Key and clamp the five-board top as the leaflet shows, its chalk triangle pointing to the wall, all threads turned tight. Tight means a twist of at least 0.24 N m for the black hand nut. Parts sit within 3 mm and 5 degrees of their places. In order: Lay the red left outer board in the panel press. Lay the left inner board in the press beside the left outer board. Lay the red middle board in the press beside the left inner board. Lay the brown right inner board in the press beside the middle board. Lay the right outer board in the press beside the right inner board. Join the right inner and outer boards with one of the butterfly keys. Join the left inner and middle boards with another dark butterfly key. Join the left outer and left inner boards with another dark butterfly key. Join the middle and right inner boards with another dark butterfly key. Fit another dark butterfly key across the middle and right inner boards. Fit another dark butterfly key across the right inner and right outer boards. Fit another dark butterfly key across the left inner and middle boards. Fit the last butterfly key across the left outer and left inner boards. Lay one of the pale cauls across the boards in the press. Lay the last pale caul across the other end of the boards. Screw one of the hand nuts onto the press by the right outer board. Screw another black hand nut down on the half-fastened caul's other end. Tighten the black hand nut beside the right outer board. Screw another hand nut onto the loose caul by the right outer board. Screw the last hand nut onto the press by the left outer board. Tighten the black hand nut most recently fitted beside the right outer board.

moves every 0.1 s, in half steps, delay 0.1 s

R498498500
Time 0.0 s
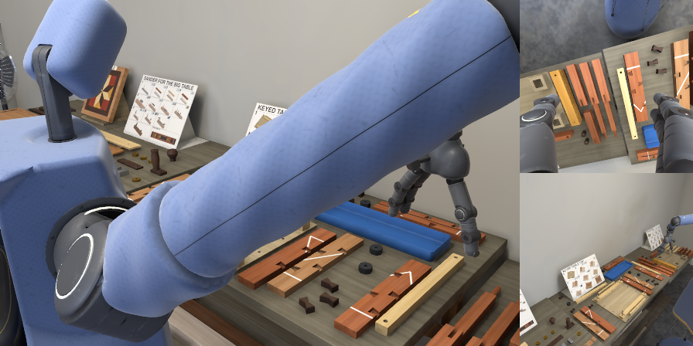C523 R579617456500600499453501588152t500408677i515590678m485590678e556510352

B499502500
R496496502 B498509500
B495517500
B492525500
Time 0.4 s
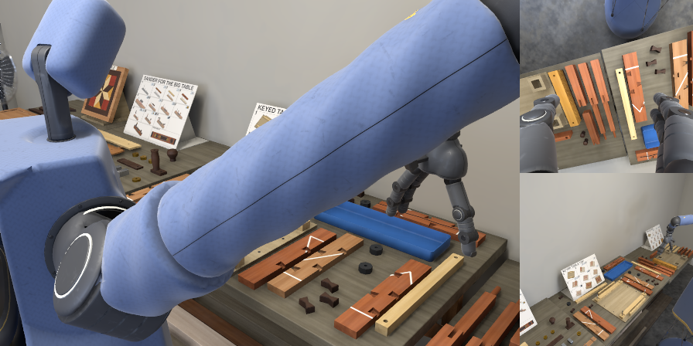C523 R577617459500600500453500588152t500408677i515590678m485590678e553510355

B491533500
B489540499
B486546499
B484553500
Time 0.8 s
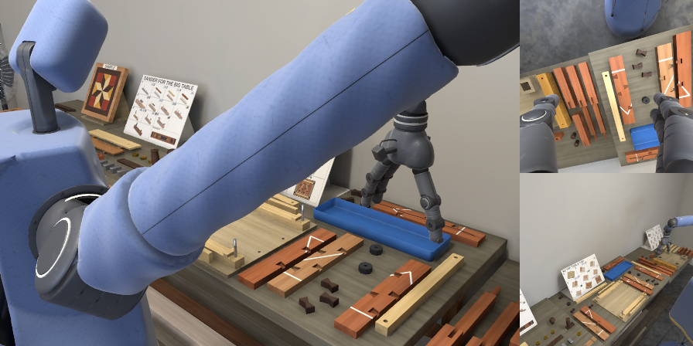C523 R564617472500600499453501588152t500408677i515590678m485590678e540510367

B483558500
B483561500
B482564499
B481566499
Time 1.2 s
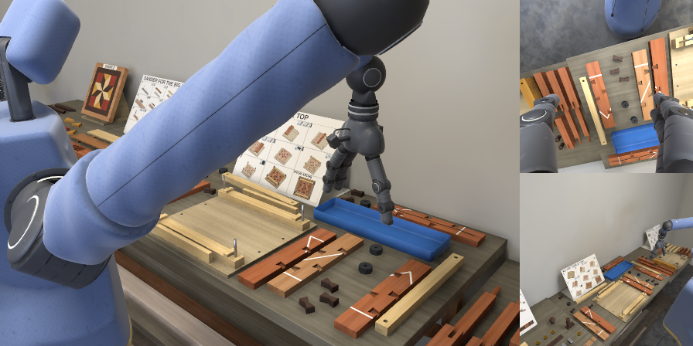C523 R544617492500600499454501589152t500408677i515590678m485590678e520510388

B481565500
B481565500
R498498500 B481564500
B482560500
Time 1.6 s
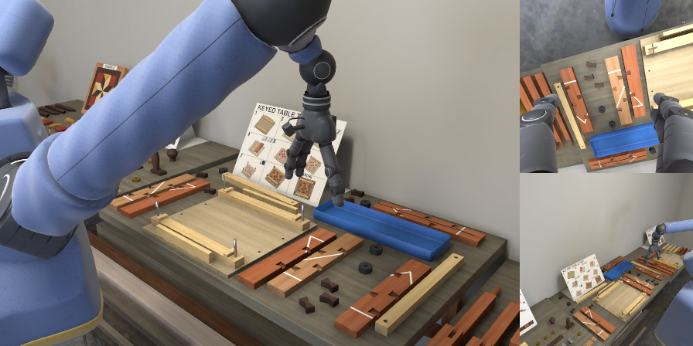C523 R524617513500600499454501589152t500408677i515590678m485590678e499510409

B484556499
B485551499
B487546500
B489539500
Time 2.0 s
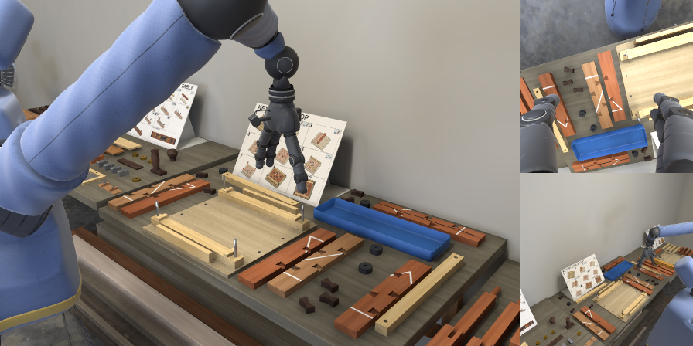C523 R507617530500600499454501589152t500408677i515590678m485590678e483510426

B491530500
B493522500
B496515500
hold
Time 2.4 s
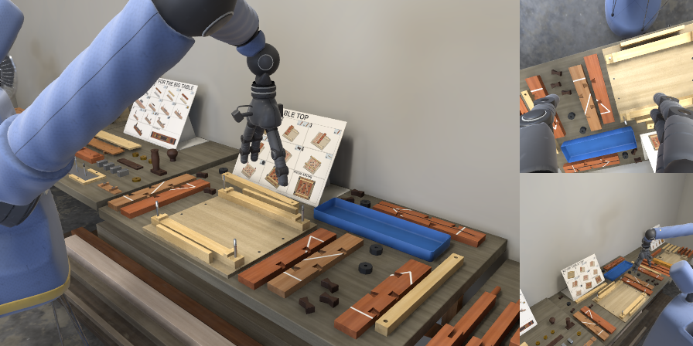C523 R499617538500600499454501589152t500408677i515590678m485590678e475510433

B500501505
B500500515
B500500526
B500499537
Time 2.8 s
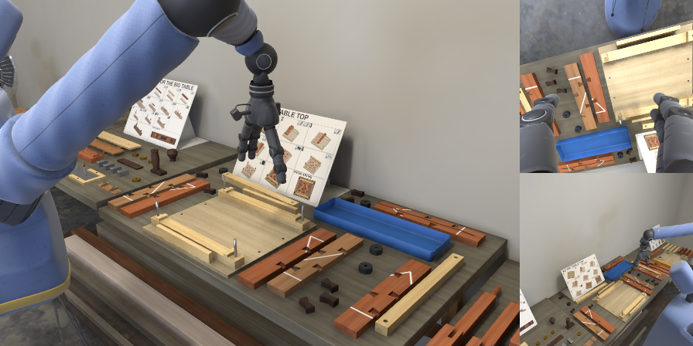C523 R497617549500600500448500586152t500408677i515590678m485590678e478510441

B500499547
B500500555
B500500563
B500500568
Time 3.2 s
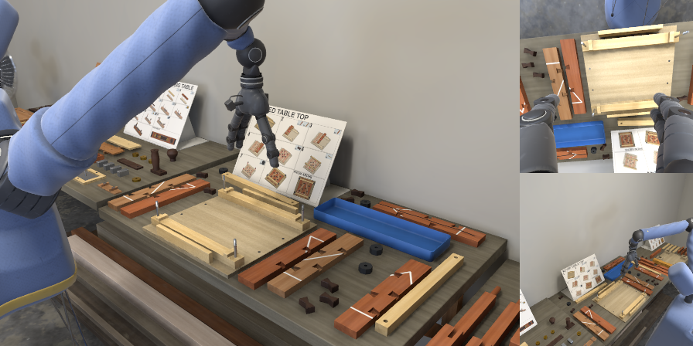C523 R490617574500600500436501577152t500408677i515590678m485590678e488510467

B500500573
B500500577
B500500577
B500500575
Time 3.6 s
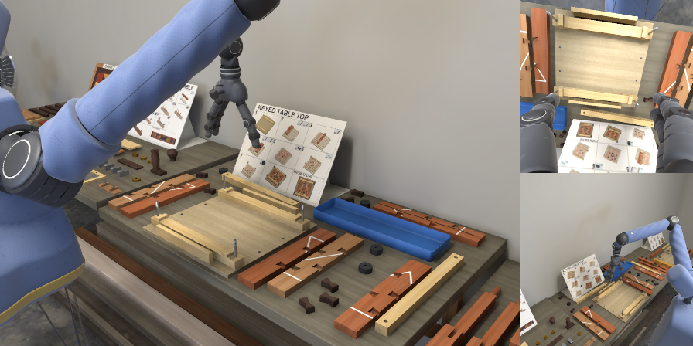C523 R471617610501600499420501560152t500408677i515590678m485590678e494510505

B500500572
B500500567
B500500559
B500500552
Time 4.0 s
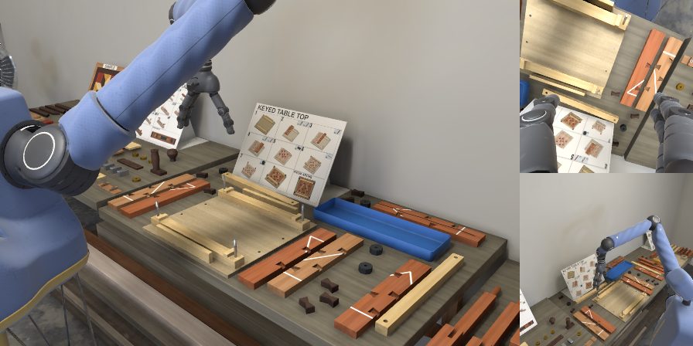C523 R448617637501600499409501542152t500408677i515590678m485590678e492510539

B500500543
B500500532
B500500521
B500500510
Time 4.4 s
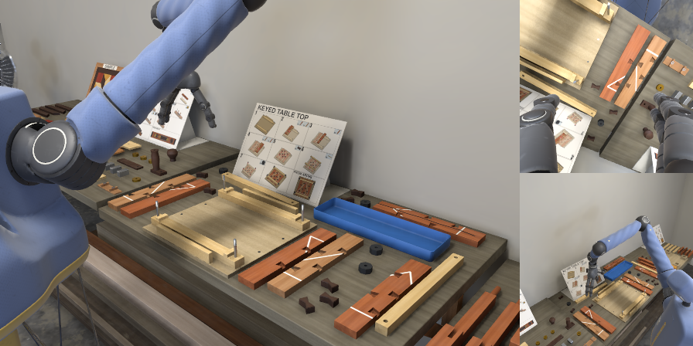C523 R435617649501600500406501533152t500408677i515590678m485590678e489510556

hold
hold
B500500500
R496496500
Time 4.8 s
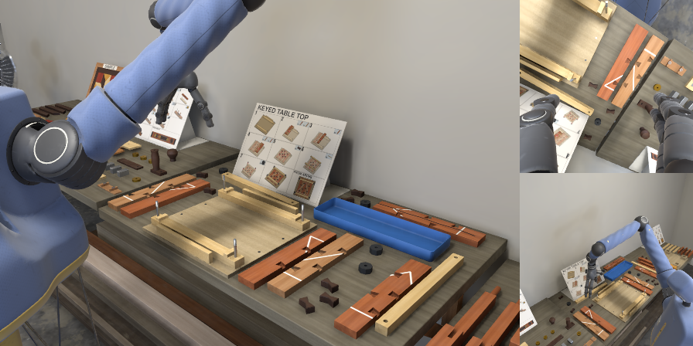C523 R434617649501600500405501532152t500408677i515590678m485590678e488510557

R496490500e502496502
R498482498e502488502
R498474498e504480502
R498470498e504476502
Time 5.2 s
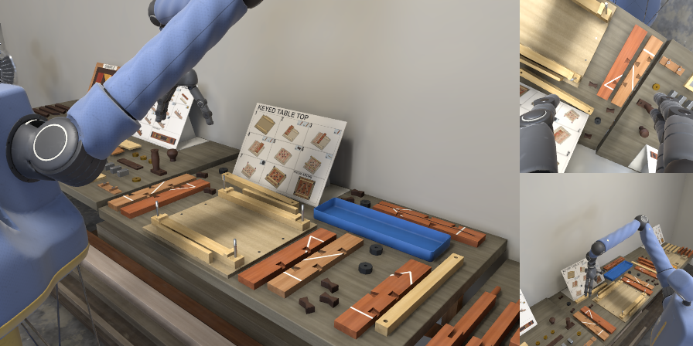C523 R434614649501600500405501532152t500408677i515590678m485590678e488507557

R496464498e502472502
R496460498e502468502
R498452500e502462500
R498448498e500460500
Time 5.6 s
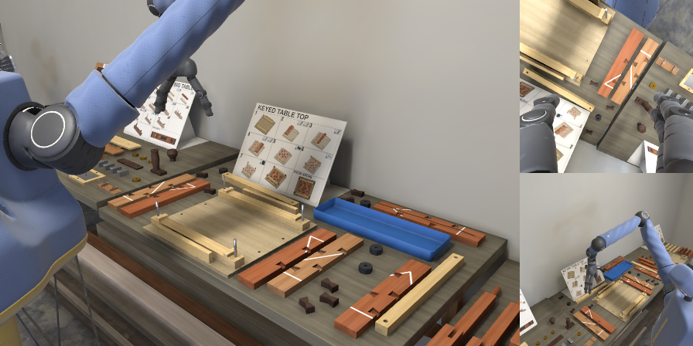C523 R434605649501600500405501532152t500408677i515590678m485590678e488499557

R496450498e502462500
R496454498e502464502
R498458498e502464502
R498460498e502464502
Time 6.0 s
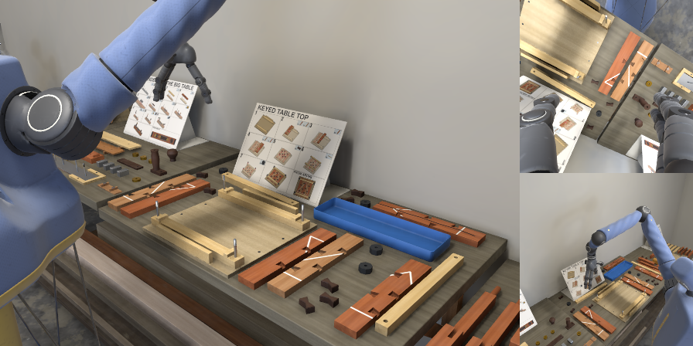C523 R434595649501600500405501532152t500408677i515590678m485590678e488489556

R496460498e504466502
R496456498e504464502
R498456498e502462502
R498454498e502462502
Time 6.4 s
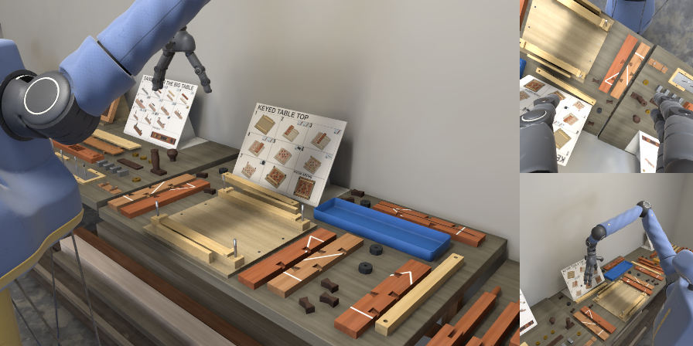C523 R434586649501600500405501532152t500408677i515590678m485590678e488480556

R496458498e504464502
R496456500e502462502
R498458500e502464502
R498458498e504466502
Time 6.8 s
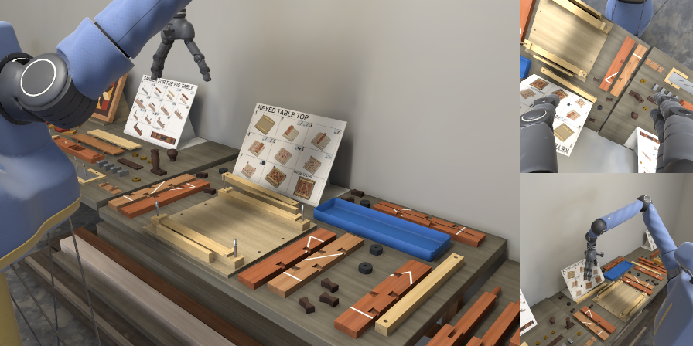C523 R434577649501600500405501532152t500408677i515590678m485590678e488471557

R496456498e504464502
R496456498e502464502
R496458498e502464502
R496454498e502462502
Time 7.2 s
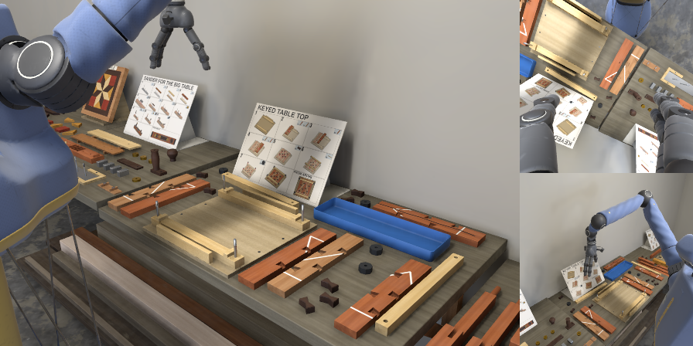C523 R434567649501600500405501532152t500408677i515590678m485590678e488462557

R498456498e504464502
R498456498e504462502
R496454498e502462502
R496456498e502464502
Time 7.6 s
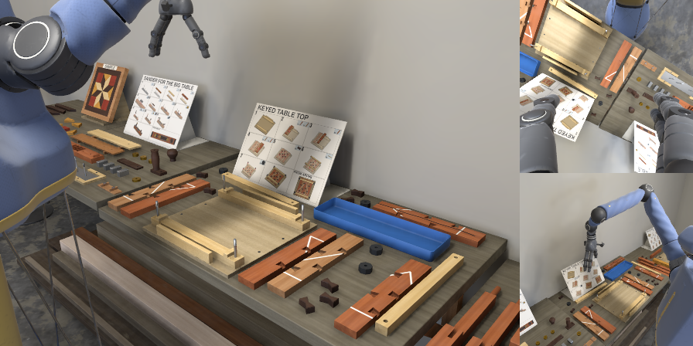C523 R434558649501600500405501532152t500408677i515590678m485590678e488452557

R496458498e502464502
R496458498e502464502
R498458498e504464502
R498454498e504462502
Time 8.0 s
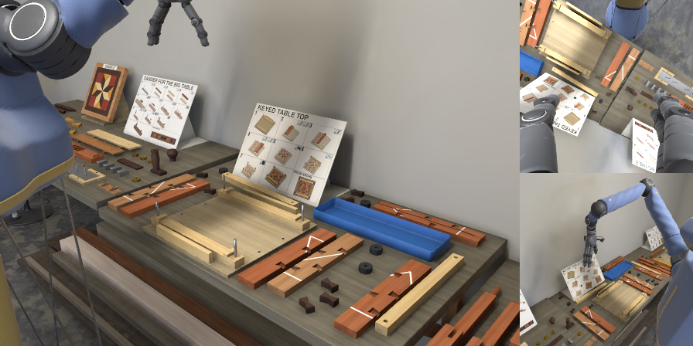C523 R434549649501600500405501532152t500408677i515590678m485590678e488443557

R496454498e502462502
R496456500e502462502
R496456498e502464502
R496458498e504466502
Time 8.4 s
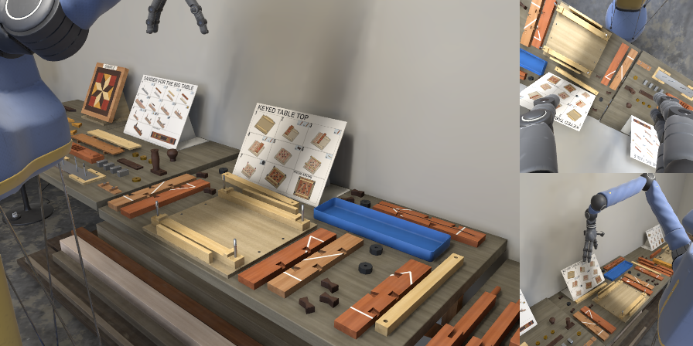C523 R434539649501600500405501532152t500408677i515590678m485590678e488434557

R496458498e504466502
R496456498e502462502
R496456498e502462502
R496456498e504464502
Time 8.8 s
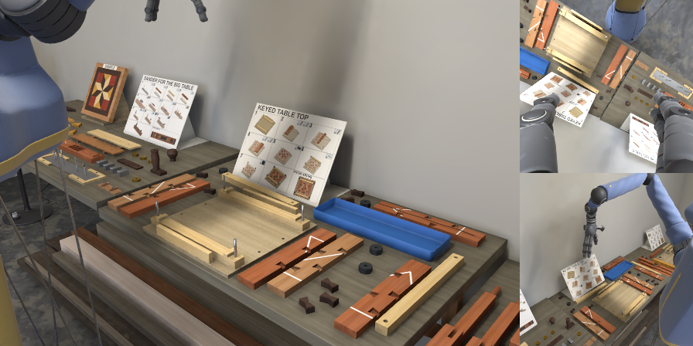C523 R434530649501600500405501532152t500408677i515590678m485590678e488424557

R496458498e504464502
R498460498e504464502
R498466498e504466504
R496472498e504474504
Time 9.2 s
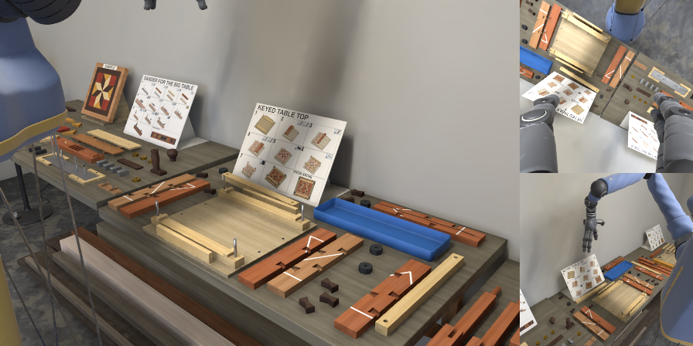C523 R434522649501600500405501532152t500408677i515590678m485590678e488416557

R496478498e504484502
R496484498e504494500
hold
hold
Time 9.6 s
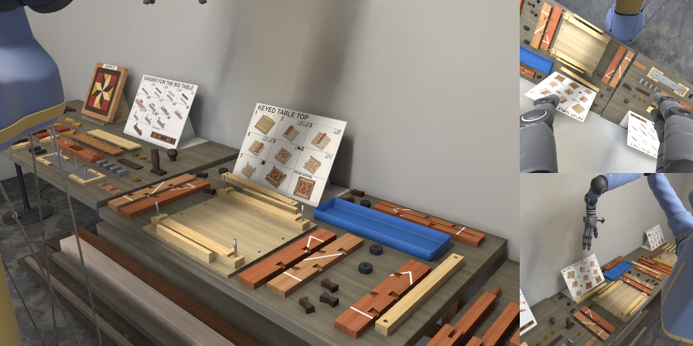C523 R434520649501600500405501532152t500408677i515590678m485590678e488413557

R496496498500496500500t500502500i500498500m500498500
R494500498500490500500t500511500i500489500m500489500
R490522496500478500500t500512500i500488500m500488500
R486550494502464502500t500511499i500489499m500489499
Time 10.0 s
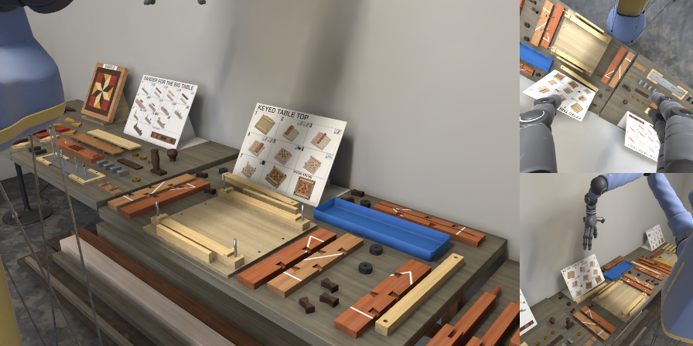C523 R433524649500600500402500520137t500419677i515579679m485579679e489414558

R484582492502452504500t500508499i500490499m500490499e522538518
R486604490500444504500t500506500i500489500m500489500e522544528
R484612490500440504500t500506500i500488500m500488500e522550536
R482614490500440506500t500506500i500488500m500488500e521554540
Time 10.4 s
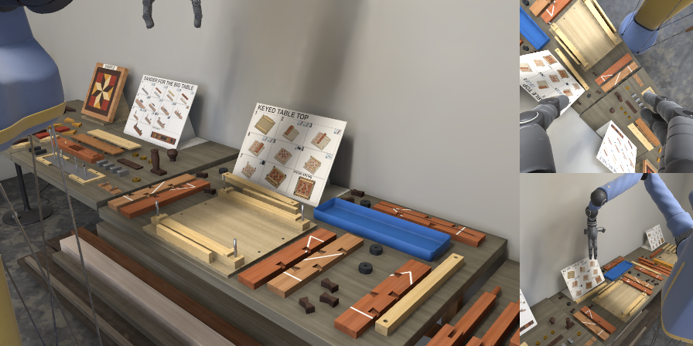C523 R431544648498600499402498482119t500426677i515568678m485568678e492422565

R482614488500440506500t500507500i500488500m500488500e517554542
R482614488500440504500t500508500i500488500m500488500e511554546
R482612490500442504500t500509500i500488500m500488500e505556552
R482612490500442504500t500509500i500488500m500488500e501556554
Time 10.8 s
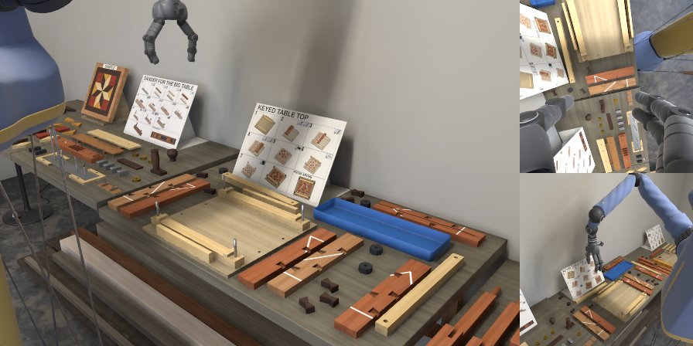C523 R427570646495600495420493440095t500436677i515553678m485553678e493433577

R484612490500442504500t500509500i500488500m500488500e497556558
R482614490500440502500t500509500i500489500m500489500e491560564
R482612492498442502500t500510500i500495500m500495500e485562566
R484612490498442502500t500510500i500496500m500496500e479562566
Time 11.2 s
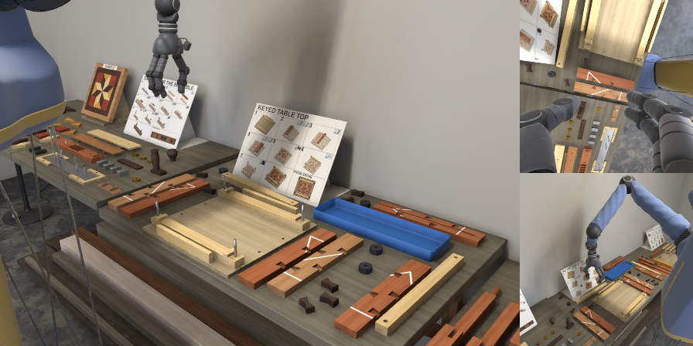C523 R424596644496599491456490411072t500447677i515541678m485541678e489445592

R482612490498442502500t500512500e473562568
R482612490498442500500t500502500i500497500m500497500e469566570
R482610490498444500500t500511498i500489498m500489498e465568568
R484612490498444500500t500505500i500499500m500499500e461570567
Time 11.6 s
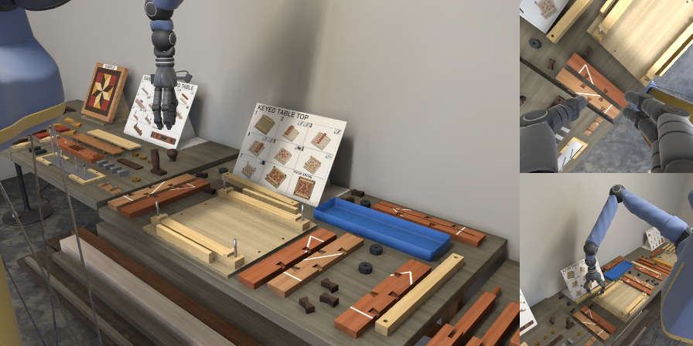C523 R420622642500599486500486401059t500456676i515537678m485537678e481460609

R484610492500442500500t500512498i500493499m500493499e455572565
R482612490500442500500t500500501i500505501m500505501e445576567
R482610490498442498500
R482610490498444498500
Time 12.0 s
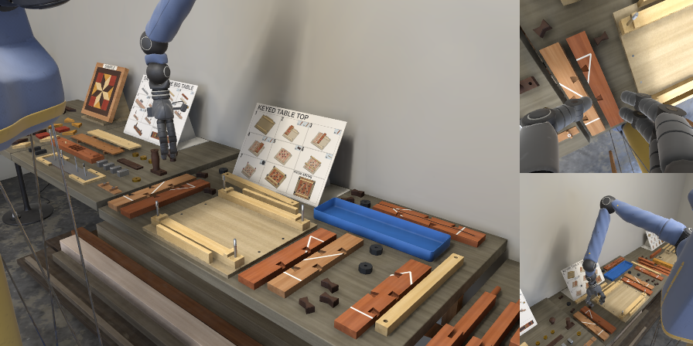C523 R417648641507599485544483412052t500462676i515536678m485536678e468476624

R482602492500450498500e478610530
R486590492502458498500e512626504
R492566492502472498500e526606490
R496538494502486498500e524570486
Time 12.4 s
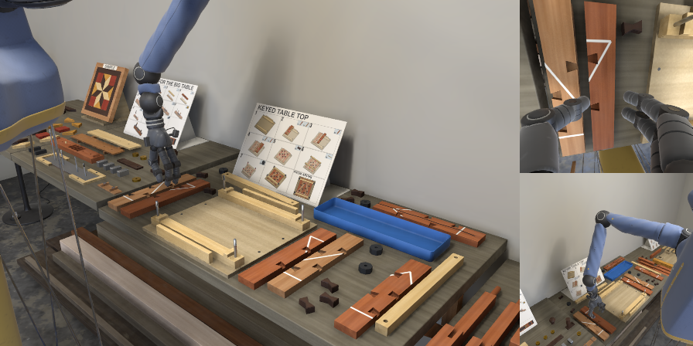C523 R415668640513598487569482430055t500460677i515538678m485538678e467499627

R496516498502494498500e516536490
hold
R496496500
hold
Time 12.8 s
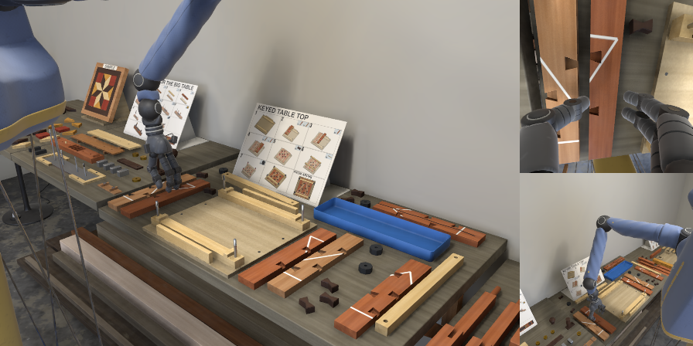C523 R415671640514598488571482432055t500460677i515538678m485538678e468504626

hold
hold
R498496498
R496494496
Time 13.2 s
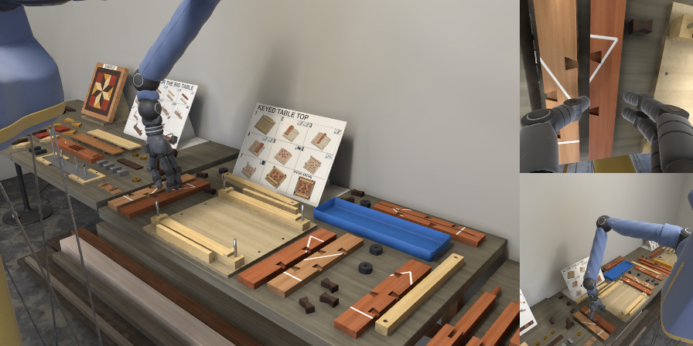C523 R415671640514598488571482432055t500460677i515538678m485538678e469504626

hold
hold
R498498500
hold
R498504502e508518494
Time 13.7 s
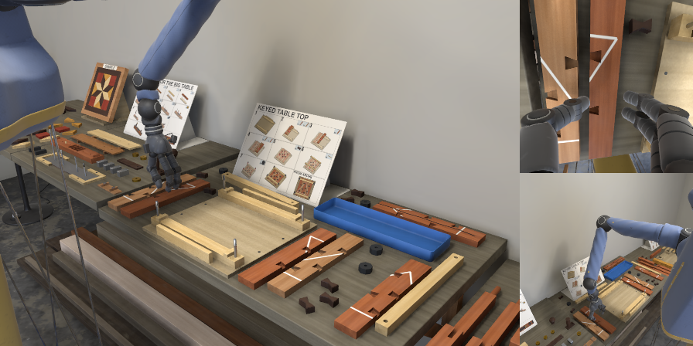C523 R415670639514598488571482432055t500460677i515538678m485538678e469503626

R500516506e514540488
R502522506500500498500e516548486
R502520504e514546486
R502512496e518534484
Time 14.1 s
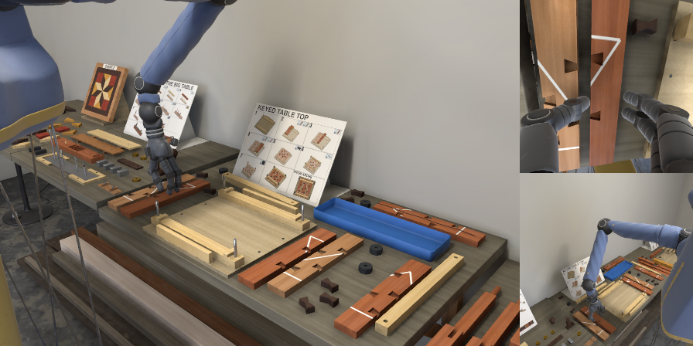C523 R415675641514598487571481432055t500460677i515538678m485538678e471512624

R506502490e522520482
R508498488e524518480
R506498490e522522480
R504498492e514518486
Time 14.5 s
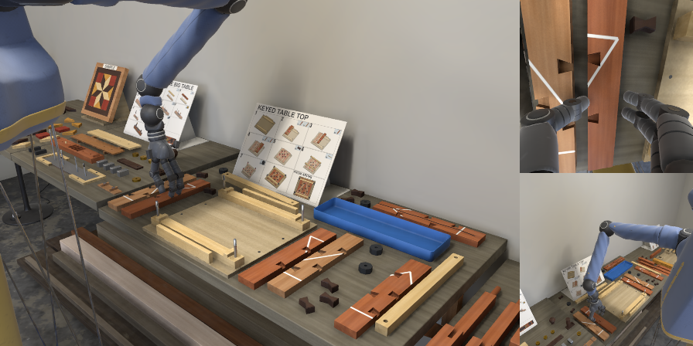C523 R417675639514598488571481432056t500459677i515538678m485538678e476516620

Re508510492
hold
Rt500501499
hold
R494502502500498500500
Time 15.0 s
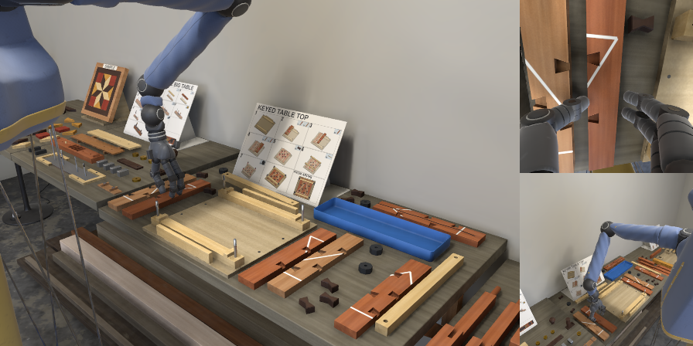C523 R417675639514598488571481432056t500460676i515538678m485538678e477517619

R490506506500496500500t500501500e498520498
R490508506e502526494
R494508502500498500500e506528490
R496504500t500507500i500492500m500492500e508520490
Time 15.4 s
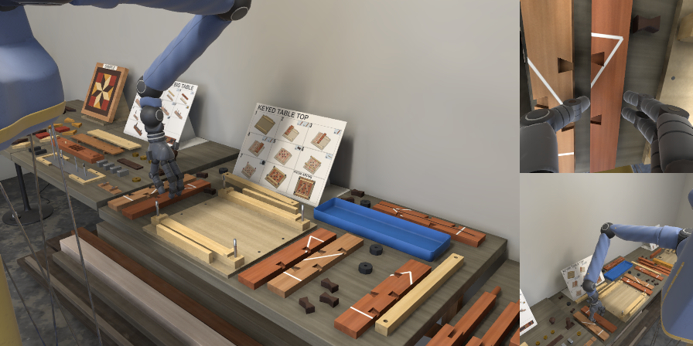C523 R416677640514598488572481433055t500460676i515538678m485538678e477522618

Rt500502500i500498500m500498500e504512494
Rt500512498i500490498m500490498
Rt500522493i500483495m500482495
Rt500530489i500476493m500476493
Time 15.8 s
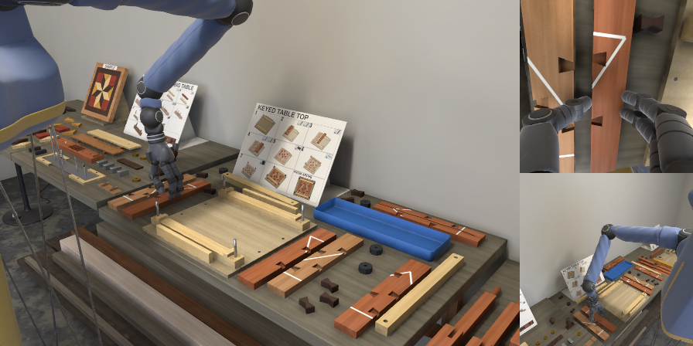C523 R416678640514598488572481434045t500466676i515533678m485533678e477523617

hold
Rt500528490i500475493m500475493
Ri500474492
Rm500474492
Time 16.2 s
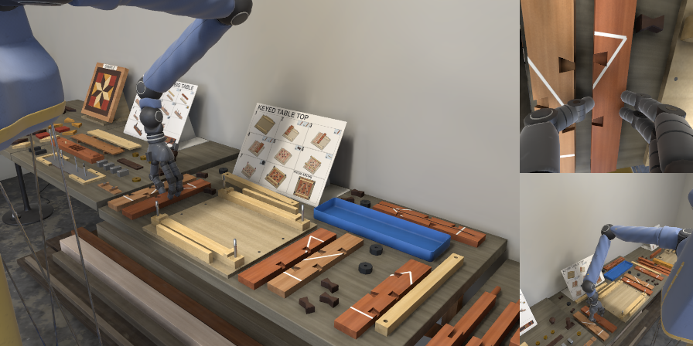C523 R416678640515598488572481434043t500468675i515534678m485534678e477523617

hold
hold
R500484496502504500500e518514482
R502464494500512500500e534516468
R510432488500526500500
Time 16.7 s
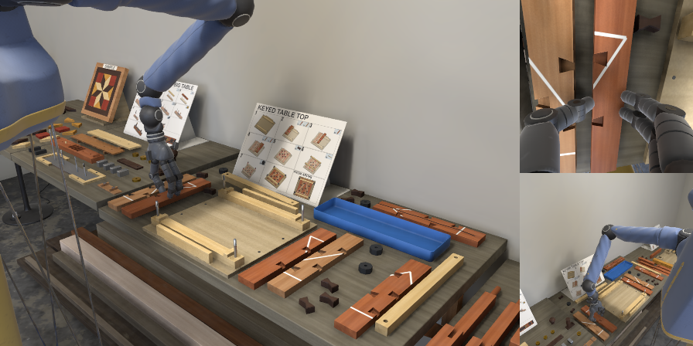C523 R416674639514598487570481431043t500468675i515534678m485534678e481524614

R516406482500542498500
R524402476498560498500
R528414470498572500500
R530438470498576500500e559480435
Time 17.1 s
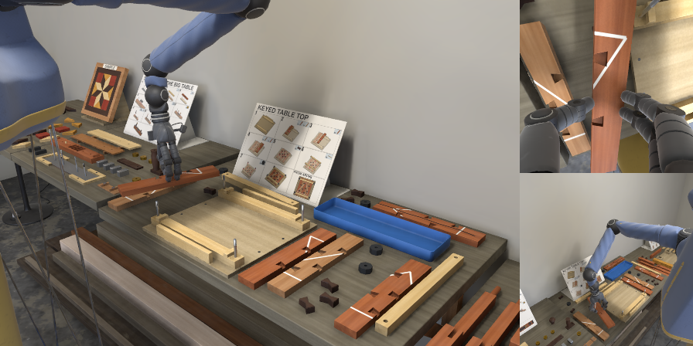C523 R422655634508598483534482408043t500468675i515534678m485534678e494516603

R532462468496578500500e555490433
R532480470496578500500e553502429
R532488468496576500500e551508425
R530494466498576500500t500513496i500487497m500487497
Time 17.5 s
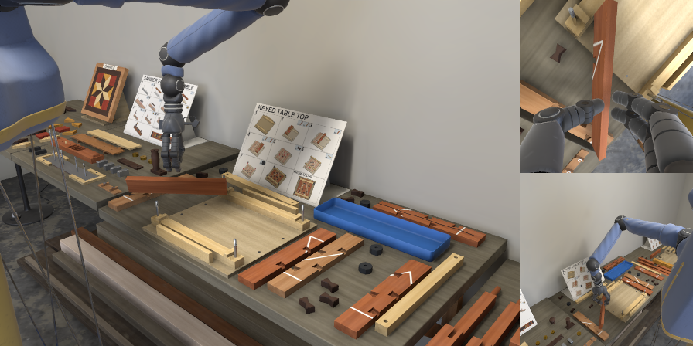C523 R429650627496598480476480405000t500493667i515511671m485511671e506515587

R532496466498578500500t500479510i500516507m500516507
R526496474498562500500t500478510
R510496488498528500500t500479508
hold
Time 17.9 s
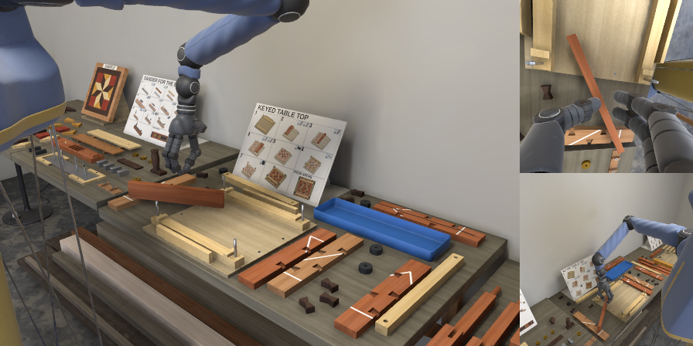C523 R434649622488598483438479424028t500474676i515525678m485525678e514517573

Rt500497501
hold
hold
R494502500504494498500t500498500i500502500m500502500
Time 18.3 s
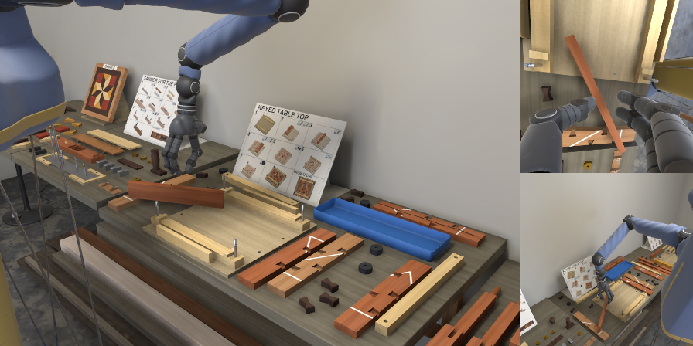C523 R434649622488598482438479424033t500471677i515527678m485527678e514517573

R488508502508486496500i500503500m500503500
R478518506514474494500t500498500
R472526510518464492500
R470530512520460492500
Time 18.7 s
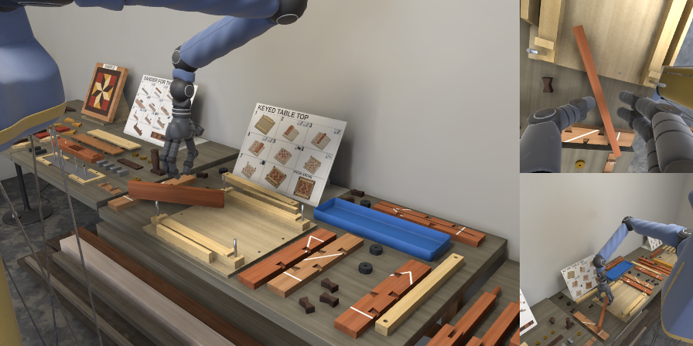C523 R430654624495599490453489412038t500469677i515529678m485529678e511520577

R472528510522460496500
R478520506518470498500
R488510502512482498500
R492502500506490500500
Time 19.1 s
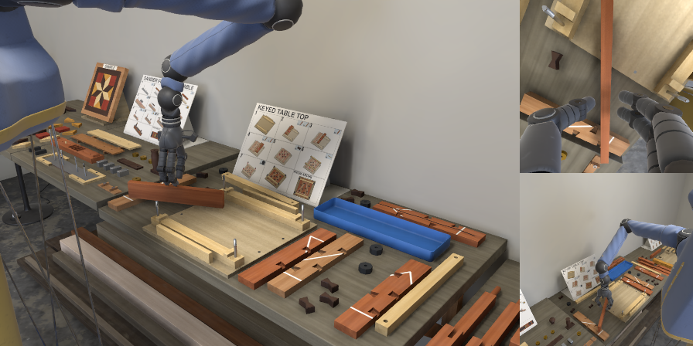C523 R426659627499600502476502403038t500469677i515530678m485530678e510523579

hold
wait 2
R498498498
R498500498
hold
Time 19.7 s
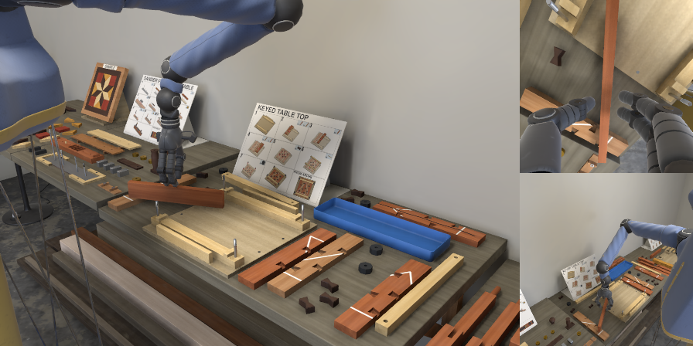C523 R426659627498600502476502403038t500469677i515530678m485530678e510524578

R496498498
Re498496502
hold
hold
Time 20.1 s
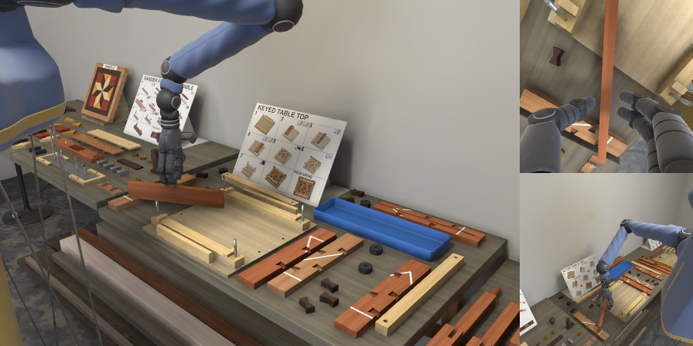C523 R426659626499600502476502403038t500469677i515530678m485530678e510523579

R498512500
R498526502500502498500
R498530502
R498526500
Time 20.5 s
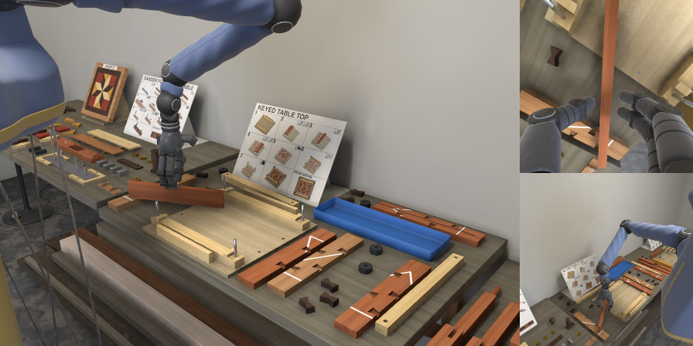C523 R425664627499600502476502403038t500469677i515530678m485530678e508526580

R498518498
R498510498t500504500i500496500m500496500
Rt500512500i500488500m500488500
Rt500512500m500488500
